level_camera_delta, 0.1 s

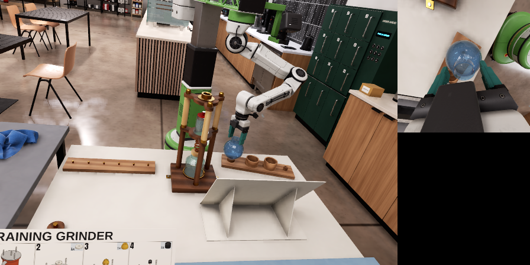R 298 660 1235, 0 100 0, -58 0 81, 74. Base. Camera 818, 7 47 88, 99 -15 0

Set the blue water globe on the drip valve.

R500503500500500500500
